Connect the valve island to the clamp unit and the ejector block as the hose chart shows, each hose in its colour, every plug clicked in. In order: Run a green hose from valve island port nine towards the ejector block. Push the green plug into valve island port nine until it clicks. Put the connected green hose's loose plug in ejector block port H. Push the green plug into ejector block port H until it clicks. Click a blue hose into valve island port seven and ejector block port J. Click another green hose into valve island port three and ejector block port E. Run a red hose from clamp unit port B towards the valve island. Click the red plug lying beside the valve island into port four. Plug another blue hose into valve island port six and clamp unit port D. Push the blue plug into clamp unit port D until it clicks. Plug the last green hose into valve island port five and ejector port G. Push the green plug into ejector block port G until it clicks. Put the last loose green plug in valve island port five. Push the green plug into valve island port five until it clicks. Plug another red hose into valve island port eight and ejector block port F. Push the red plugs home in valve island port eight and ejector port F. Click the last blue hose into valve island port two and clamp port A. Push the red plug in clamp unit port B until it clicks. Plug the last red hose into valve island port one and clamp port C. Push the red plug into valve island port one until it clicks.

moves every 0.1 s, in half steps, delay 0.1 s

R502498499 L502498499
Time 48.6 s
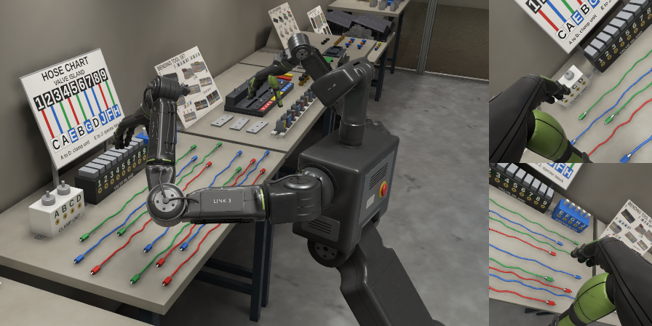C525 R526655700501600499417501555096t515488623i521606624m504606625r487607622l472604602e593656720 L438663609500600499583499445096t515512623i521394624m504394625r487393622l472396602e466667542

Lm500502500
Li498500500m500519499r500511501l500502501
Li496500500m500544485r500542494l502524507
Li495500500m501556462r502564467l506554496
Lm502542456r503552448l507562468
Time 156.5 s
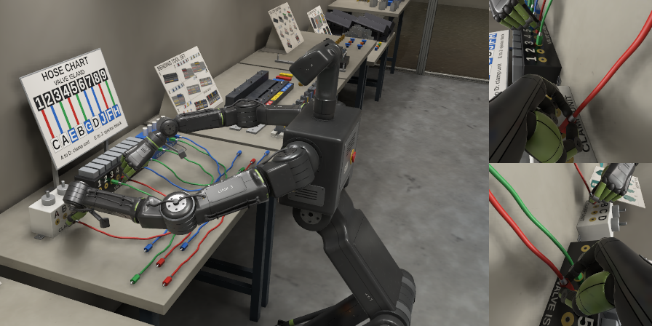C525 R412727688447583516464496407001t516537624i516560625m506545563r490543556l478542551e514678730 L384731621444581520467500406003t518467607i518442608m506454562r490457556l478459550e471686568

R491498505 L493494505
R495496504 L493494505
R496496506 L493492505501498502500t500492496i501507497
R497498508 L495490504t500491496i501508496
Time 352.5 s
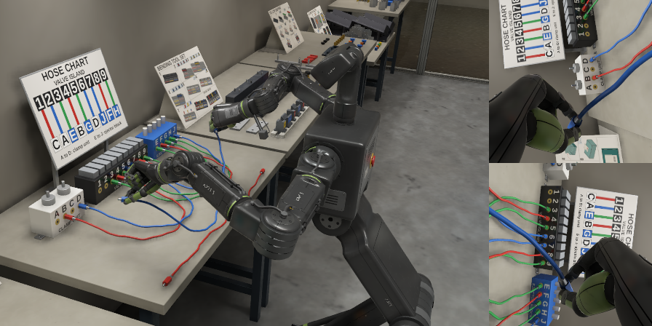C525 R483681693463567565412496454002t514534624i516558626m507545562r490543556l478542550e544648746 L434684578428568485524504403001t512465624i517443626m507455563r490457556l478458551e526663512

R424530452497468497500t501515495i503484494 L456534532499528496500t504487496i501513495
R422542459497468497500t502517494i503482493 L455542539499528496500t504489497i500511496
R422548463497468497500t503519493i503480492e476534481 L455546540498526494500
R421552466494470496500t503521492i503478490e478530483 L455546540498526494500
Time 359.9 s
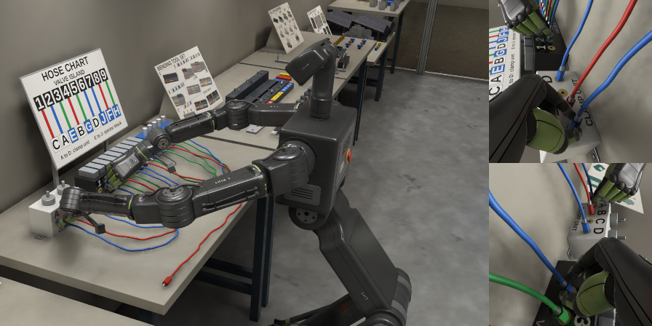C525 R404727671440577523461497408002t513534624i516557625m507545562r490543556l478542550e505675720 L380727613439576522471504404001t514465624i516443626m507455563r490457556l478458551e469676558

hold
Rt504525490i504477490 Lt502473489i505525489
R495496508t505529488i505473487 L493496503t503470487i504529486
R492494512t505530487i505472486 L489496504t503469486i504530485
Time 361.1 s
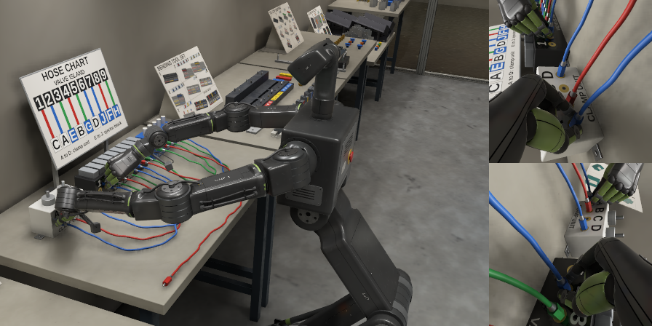C525 R401726672440577522461496408001t516535624i516557625m507545562r490543556l478542550e504677716 L378726613439576522470504405000t516464624i517442626m507455563r490457556l478458551e467677564

L484502508
R492502514 L485500506
R500500511 L493498503
R507500506 L502498499
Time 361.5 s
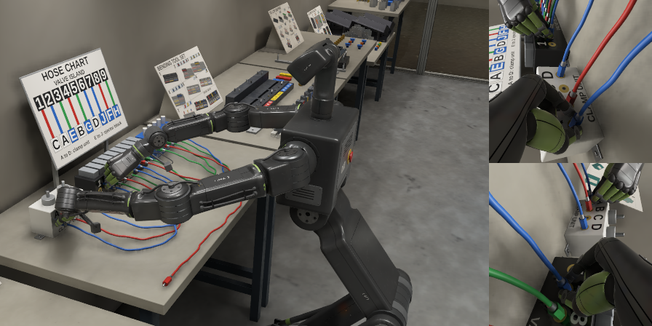C525 R401726673440577522461496408001t514535624i516557625m507545562r490543556l478542550e504676717 L378726613439576522470504405000t516464624i517442626m507455563r490457556l478458551e467677563

R511500502t505529487i506471485 L506498500
R513500501e502488510 L506496500
L507496502
hold
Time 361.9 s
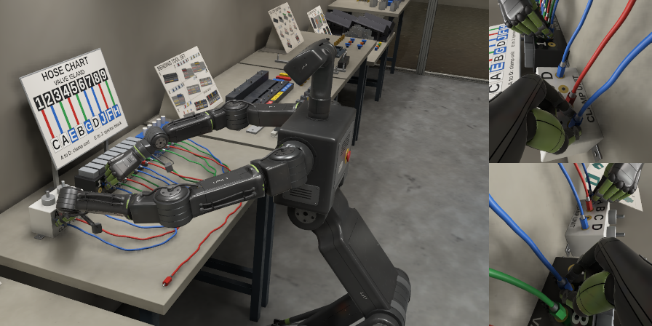C525 R401727673440577523460496408001t513536624i516558626m507545562r490543556l478542550e504674719 L378726613439576522471504404000t514464624i517442626m507455563r490457556l478458551e469676559

Lt505471487
Lt505473489i505528487
R511498500 Lt504481494i503521492m500499499
Lt503486496i502516494
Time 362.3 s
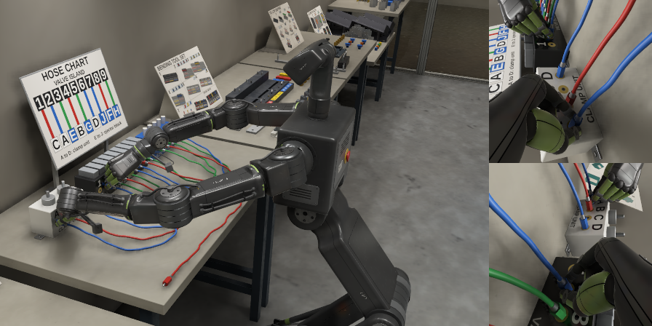C525 R402727673440577523460496408001t513536624i516558626m507545562r490543556l478542550e505674719 L378726613438576522471504404001t514465624i516442626m507455563r490457556l478458551e469676558

L506496500
Lt504485495
R511498500 L506496500i503516494
Rt508528488i506470485 Lm500501501
Lt504483494i503518493
Lt504480493i503521492
R509498501t504515495i503484494 Lt502490497i501511496
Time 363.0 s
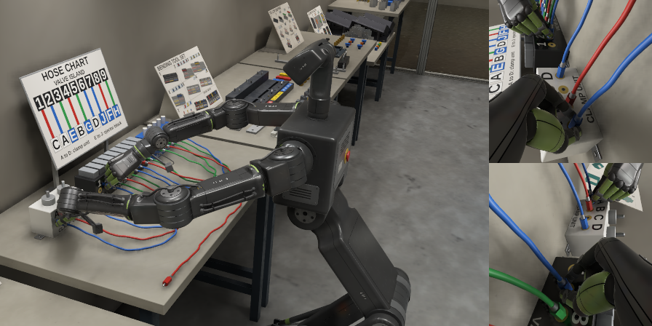C525 R402727673440577523460496408001t513536624i516558626m507545562r490543556l478542550e505674720 L378726613438576522471504404001t514465624i516442626m507455563r490457556l478458551e469676558

R506498500t499500500i500499500 L504496500t501500500i501500500m500499499
R506498500t500498500i500502500 Lt500503500i500498500
Rt500496500i499504500 Lt500505500i500496500
Rt501494500i499506499m500500502r500499502l500499501 L507490502t501507500i500493499m500500502r500501502l500501501
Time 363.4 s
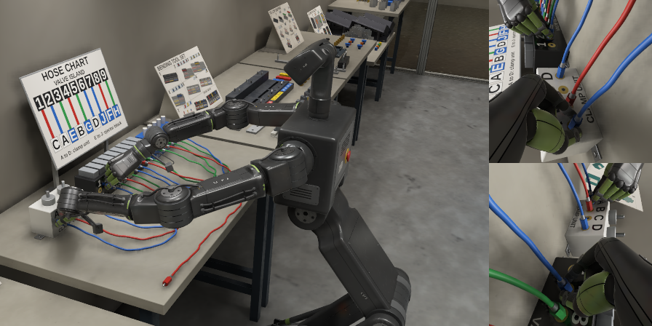C525 R402726673440577523460496408005t513533624i516561626m507545562r490543556l478542550e504674719 L379726613438576522471504404006t513468624i516439626m507454562r490457556l478458551e469676558

Rt502494500i499506499m500499507r500498506l501498505 L508478499t501505500i499494499m500502507r500503503l501503503e499484496
Rt502497500i500503499m500499505r500499504l500498504 L513466501499500498500t501502500i499497499m500503507r500502506l501502505
Ri500501500m500499507r500497504l501498506 L520460507498502494500m499501504r500501504l500501503
Rt501499500m500500505r500498504l500500503 L526468518496506489500i500501500m499500502l500500502
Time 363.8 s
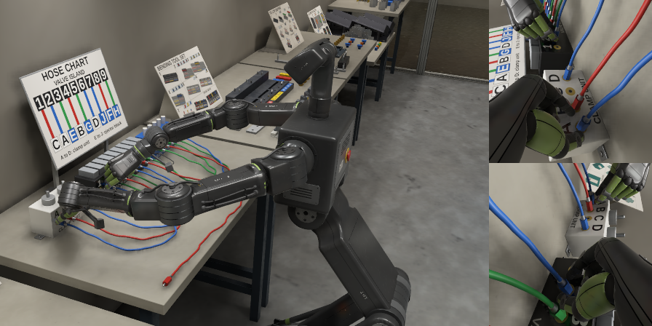C525 R402727672440577523460496408011t514529624i515566625m507544568r490541561l478540555e504674719 L381721613440577522471504405011t514472624i515434625m507457568r490460561l479461555e470672556

Rm500500505r500499505l500500503 L528478528494508483500m500500502r500500502l500500502
Ri500499500l500500502 L527494531493510481500m500500502
Rt501498501m499500502r500500502 L523510528494508485500m500500502r500500502
Rr500500501l501500501 L515518518496504491500m500500502r500500502l500500502
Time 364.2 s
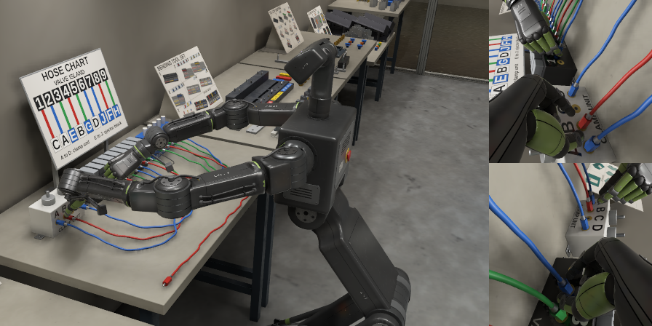C525 R402727672440577523460496408010t515529624i515566625m507544573r490540566l478539559e504674719 L386720619451584522465504406011t514472624i515434625m506457570r490459563l478461557e468670560

Rl501500501 L510522509m500500502r500500502
Rm500500501 L505522502m500500502r500500502
L505522502m500500502r500500502l501500501
L503516501
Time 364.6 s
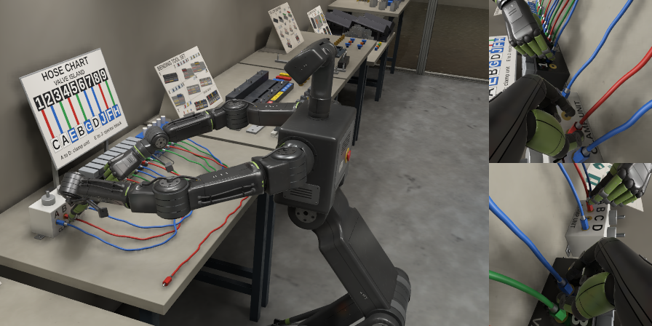C525 R402727672440577523460497408011t515529624i515565625m506543574r490540566l479539559e504674719 L387726620453585521465504406011t514472624i515434625m507457573r490460565l478461559e467672561

Rt501497500 L503504501500500500500m500499502
hold
hold
Rt501497501
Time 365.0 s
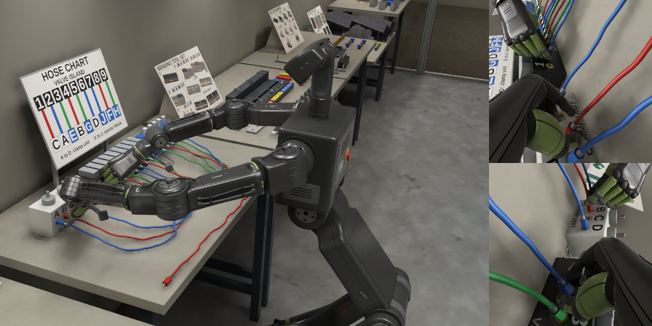C525 R402726672440577523460496408011t515529624i515565625m506543574r490540566l479539559e504674719 L387726620453586521465504407011t514472624i515434625m507456574r490460566l479461559e467673562

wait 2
L501498502
hold
L503498503
hold
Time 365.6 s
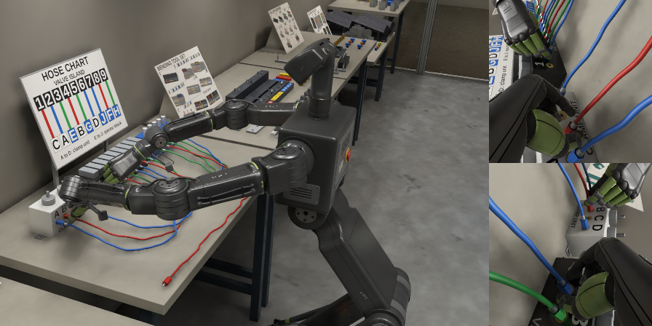C525 R402726672440577523460497408011t515529625i515565625m506543574r490540566l479539559e504674719 L387727620453586521465504406011t514472624i515434625m507456574r490460566l479461559e467673562

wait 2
L505496502t500495500i500505500
Rt501497500
Li500505500
Rt501496500 L503496501t501496500i501505500
Lt501496500i501505500
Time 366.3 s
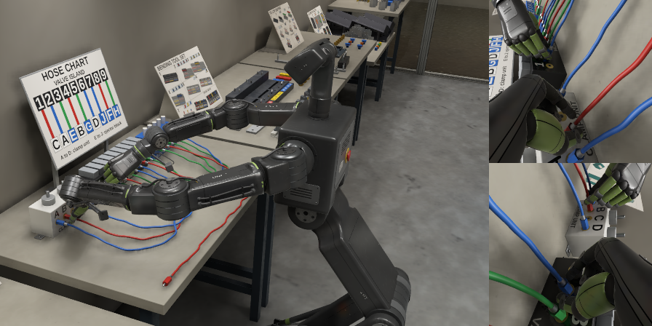C525 R402727672440577523460497408011t515529624i515565625m506543574r490540566l479539559e504674719 L387727620453586521465504406004t515467624i515439626m507456574r490460566l479461559e467673562

Lt500496500i500505500
Lt500501500i500505500
Li501506500
Lt501489496i502510496m500500499r500500499l500500499
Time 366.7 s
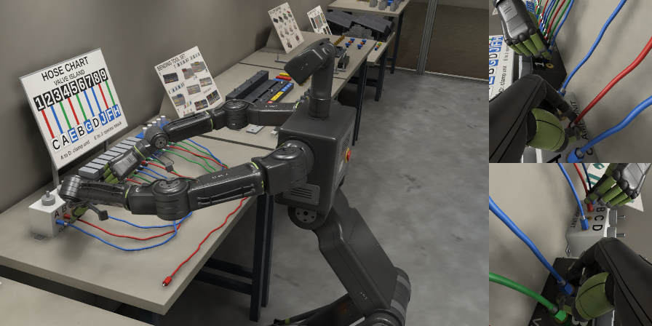C525 R402727672440577523460497408011t515528624i515565625m506543574r490540566l479539559e504674719 L387727620453586521465504407001t515466625i516444626m507456574r490460566l479461559e467673562

Rt501497501 Lt503476491i504519490m500500497r500500497l500500498
Rt500497501 Lt504467486i506528484l500500497
L501496502m500500497r500500497
Rt500497501 L499496503i506529485m500500497r500500497l501499497
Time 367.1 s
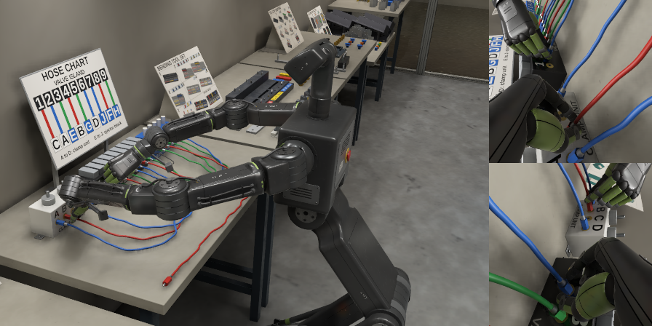C525 R402727672440577523460497408011t515528624i515565625m506543574r490540566l479539559e504674719 L387727620453586521465504406000t515462624i516445625m507456572r490460564l479461557e467673562

L494494507m500500497r500500497
L490494508m500500497r500500497l501499498
L488492509m500500497r500500497l500500498
R503498501 L486490509
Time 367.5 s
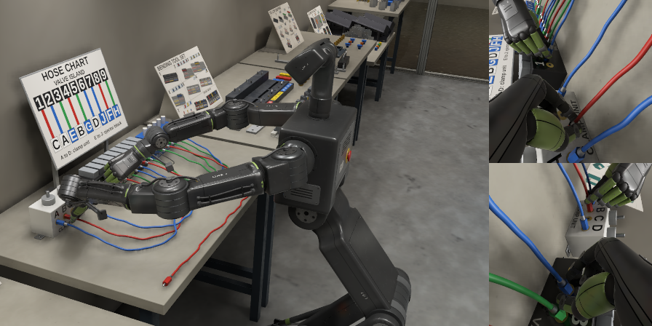C525 R402726672440577523460496408012t515528625i515565625m506543574r490540566l479539559e504674719 L386726620454586521465504407000t516462624i516445626m507456568r490460560l479460554e466673565

L488492507501500502500m500500497r500499497l500500498
L487496505
L486500503m500500497l500499499
Rt501498500 L488500502
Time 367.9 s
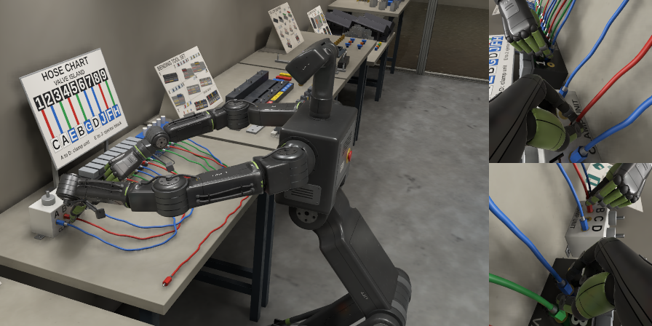C525 R402726672440577523460496408012t515528625i515565625m506543574r490540566l479539559e504674718 L386726620454586522464504407000t519462624i517445626m507456565r490459557l479460552e465673567

L496500501m500499498r499499499l500499499
L504498500
L509500501
L511500500e505494485
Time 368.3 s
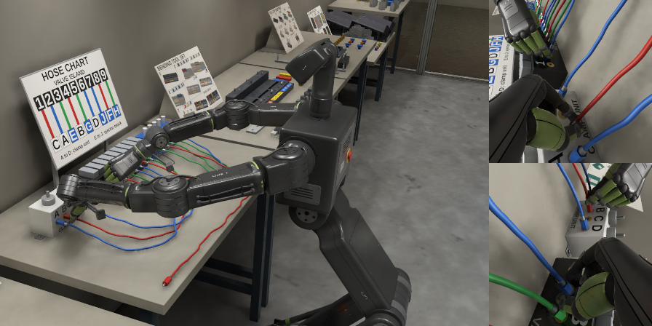C525 R402726672440577523460496408011t515528624i515565625m506543574r490540566l479539559e504674718 L386726620453586522464504407000t518462624i516445625m507455563r490458556l478459551e466673564

L511498500
hold
hold
hold
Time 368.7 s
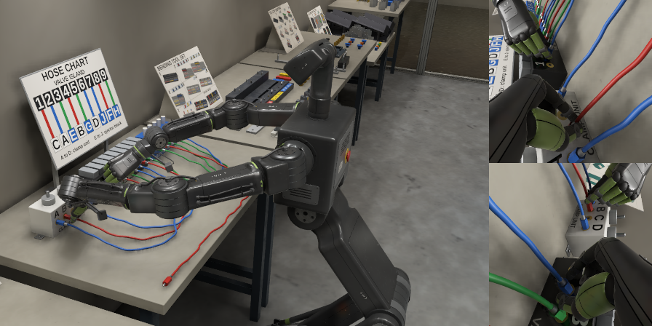C525 R402727672440577523460496408011t516528624i515565625m506543574r490540566l479539559e504674719 L386727620453586522465504407000t517462624i516445626m507455563r490458556l478459551e467672562

R509484501 L505498502t501474489i505526487m500500501r500499500
R513468501 L503498503t499488495i502512494m500500502r500500502l500501501
R526452505500504500500t499498500 Lt498504500i500496499m500500506r500501505l501502505
R539450513500512500500t499500500 L503496501t498509501i499490500m500501506r500502509l501502508
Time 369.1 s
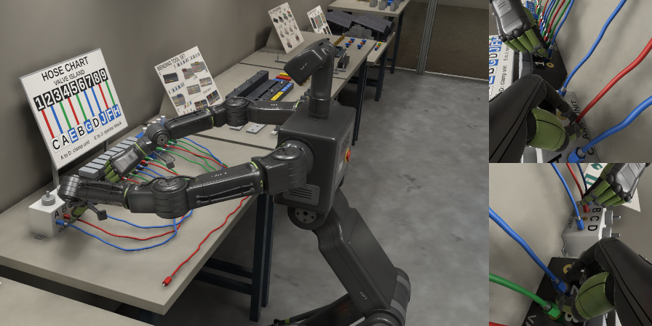C525 R404721673441577524459497409013t516526625i515566625m506543574r490540566l479539559e505670722 L386727620453586522465504407000t517463624i516444625m507455565r490458558l478460553e466672563

R556466530501522502500t500502500 Lt498510500i499489500
R570488544501528502500i500501500 L504494500t499508500m500500503
R577498552498532501500t500501500 L509482501t500503500i500497500r500500502
R580498553498536501500 L510468498i500501500m499500502l500500501
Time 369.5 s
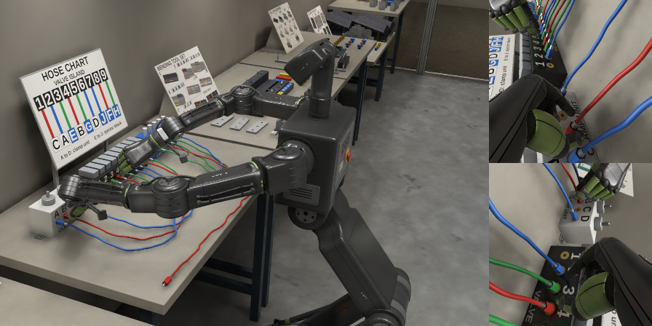C525 R418717682445576535443496418012t515528625i515566625m506544574r490540566l479539559e512666736 L387725620453586522464504407013t515473624i515433625m507455571r490460566l479461559e467672562

R581498555499536503500 L517456489499492503500t500499500m499500502
R581500555501536502500t500499500 L528452479499484503500i500501500
R580498553501536502500 L536464471499474503500m500500502
R580500553500536500500e533504537 L537484469500468504500
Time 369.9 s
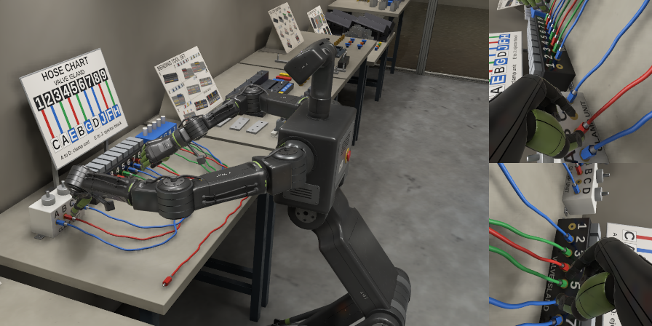C525 R435717694455575548424495435013t515527625i515566625m506544574r490540566l479539559e520669747 L391717616450585515475503403012t515472624i516434625m506456572r490460566l479461560e472667551

R580502557500536500500 L539496468500464504500
R580502559502536499500 L539498468500464504500t500501500i499499500m500501501
R580504557502536499500 L539496468500464504500
R580508557500536500500i500501500 L539498468500464504500
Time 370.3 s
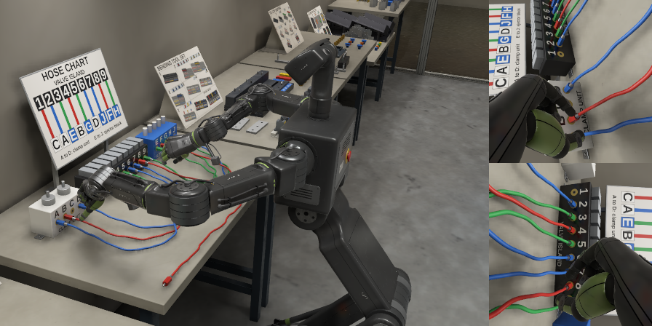C525 R452717706467575558410494457013t515527625i515566625m506544574r490540566l479539559e528670755 L399717608444583500502501400012t515473624i515434625m506457574r490460566l479461560e482663538

R580510559500536500500e533506526 L539500468500464504500e536478465
R583512560502534499500e535504523 L539500468500464504500e535484469
R582514559502534499500e537512524 L539500468500464504500
R580518559502534499500e536512521 L539504468500464504500
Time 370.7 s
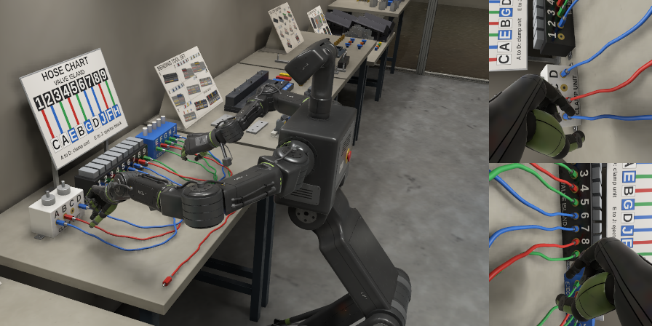C525 R469719719482575564402493481014t515527625i516567625m506544575r490540566l479539559e537672761 L407717600443581485528501404012t515473624i515434625m506457574r490460566l479461560e489660530

R580520559501534497500 L537504467500462504500
R580520559499534498500 L537504467500462504500t500501500i500499500
R580520559500534500500 L537506467498464505500
R578520558502532499500 L536508465498464505500
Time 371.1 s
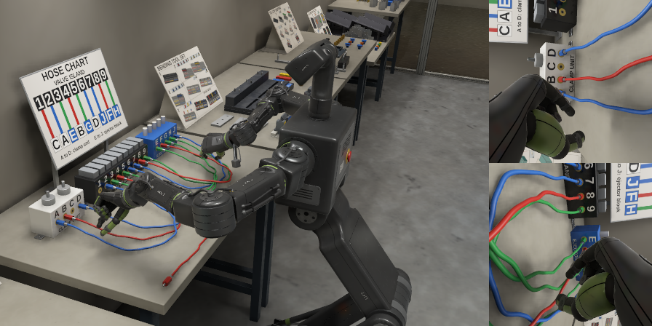C525 R487723731497575567400492505014t515527625i516567625m506544575r490540566l479539559e547675766 L415719592447579469552502415013t515473624i515433625m506457574r490460566l479461560e495663526

R571518552502530499500 L536508465500464504500
R562514545502526499500 L538512464500462504500
R545510534500518500500e531498509 L538514464498462505500
R530506523500512500500 L538514464498464505500
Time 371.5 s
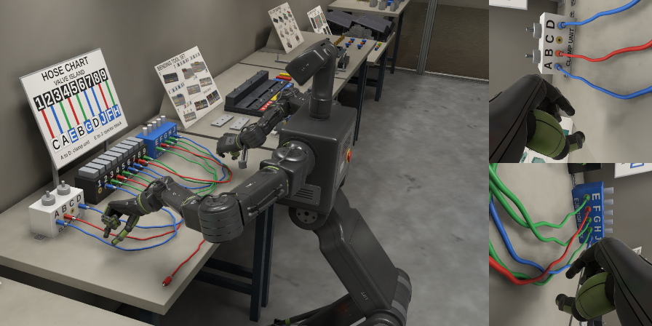C525 R500726741510574566403492523014t515527625i516567625m506544575r490540566l479539559e556677769 L423721584454577455573504432014t515474624i515433625m506457574r490460566l479461560e498664524

R515502511 L538516464500464504500
L536516465500464504500
L534516466497466503500
R502498499 L530512472497472503500
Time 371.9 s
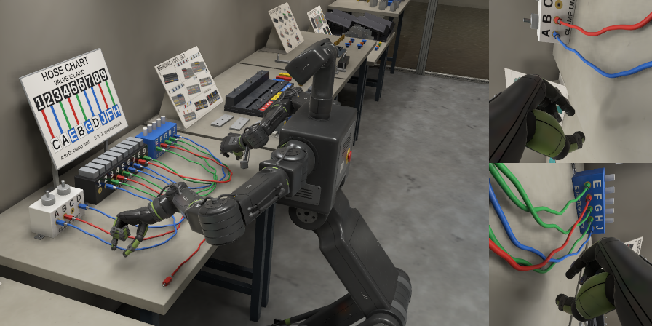C525 R502727742511574566404492526014t515527625i516567625m506544575r490540566l479539559e558676769 L431725576465575444588507453014t515474624i515433625m506457574r490460566l479461560e498666524

R503498501500502500500 L522508479499478503500
L516506485499486503500
hold
L506500498500498500500
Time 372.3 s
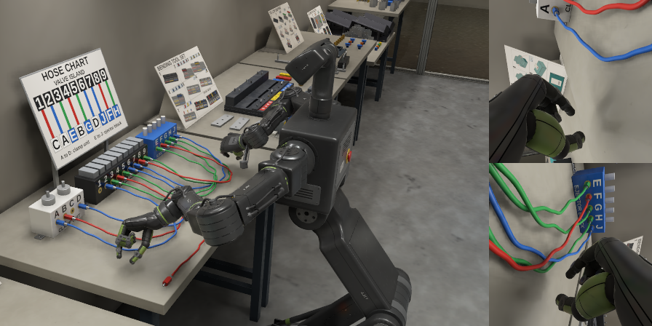C525 R502727742512574566404492527014t515527625i516567625m506544575r490540566l479539559e557677769 L434727572469574440593508463014t515474624i515433625m506457574r490460566l479461560e497666525

hold
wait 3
L500498500
R500500500
L500498500
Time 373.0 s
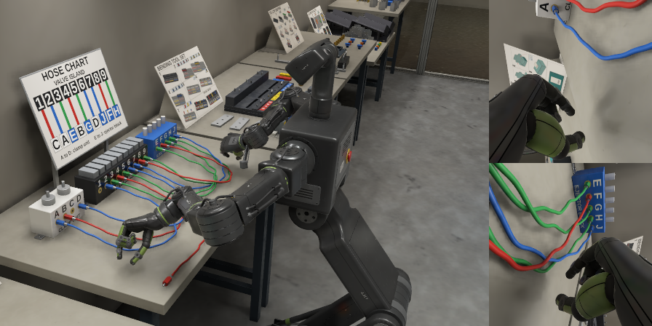C525 R502727742512574566404492527014t515527625i516567625m506544575r490540566l479539559e557677769 L434727572470574440593508464014t515474624i515433625m506457574r490460566l479461560e497666525

hold
R502498499
hold
B497500500
B485500500
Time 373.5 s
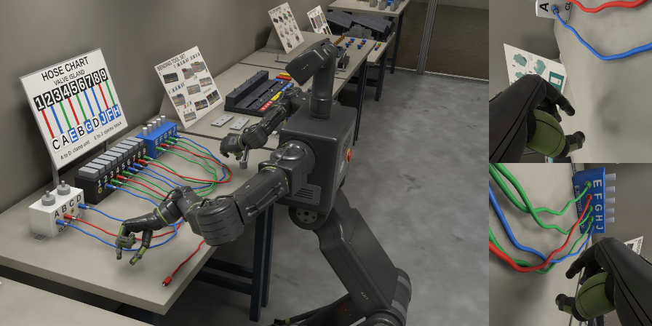C525 R502727742512574566404492527014t515527625i516567625m506544575r490540566l479539559e557677769 L434727572470574440593508464014t515474624i515433625m506457574r490460566l479461560e498666525

B469500500
B456500500
B448500500
B448500500
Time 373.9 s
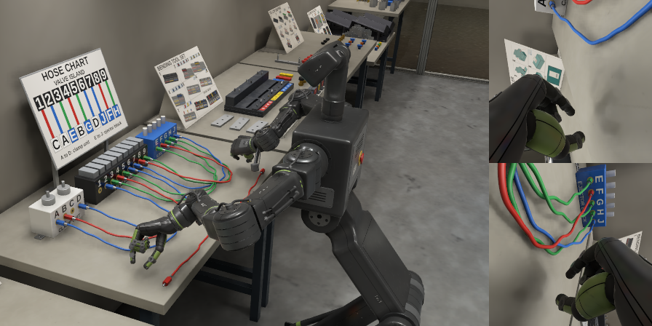C525 R518727736512574566404492527014t515527625i516567625m506544575r490540566l479539559e573677763 L451727566470574440593508464014t515474624i515433625m506457574r490460566l479461560e514666518

B456500500
L491504505499500498500 B471500500
B488500500
hold
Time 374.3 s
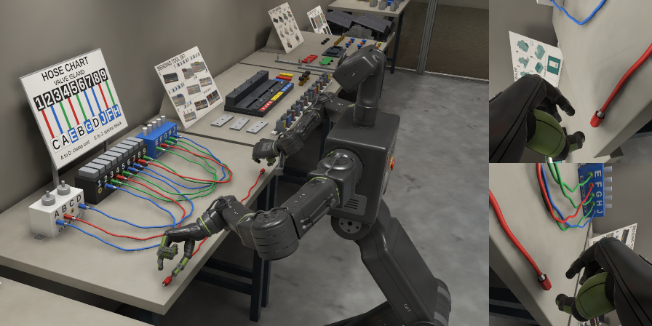C525 R532726731511574566404491526014t515527625i516567625m506544575r490540566l479539559e586677758 L464727561470574440593508464014t515474624i515433625m506457574r490460566l479461560e526666514

R493502505499500498500
hold
hold
hold
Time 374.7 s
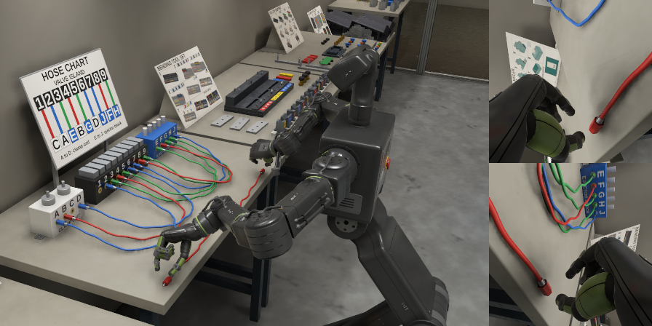C525 R530727732512574566404492526014t515527625i516567625m506544575r490540566l479539559e585677758 L462727562470574440593508464014t515474624i515433625m506457574r490460566l479461560e525666514

hold
hold
hold
hold
